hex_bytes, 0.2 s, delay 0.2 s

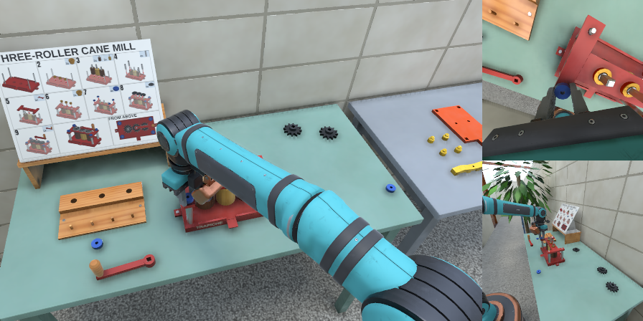R -115 732 569, 0 100 -1, 60 1 80, 28. Camera 869, 3 72 69, 100 -4 0

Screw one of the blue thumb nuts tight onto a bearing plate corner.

8068017F67FB8003889B8
